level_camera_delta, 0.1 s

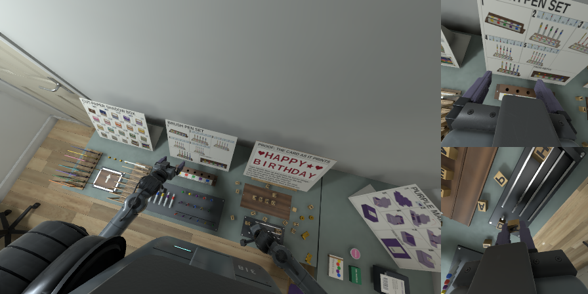R 191 929 -188, 0 100 -1, 44 -1 -90, 23. L -250 776 173, 18 74 65, 96 0 -26, 94. Base. Camera 1005, 0 95 31, 100 0 0

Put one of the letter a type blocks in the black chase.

R563504499501545500492 L500500500500500500500
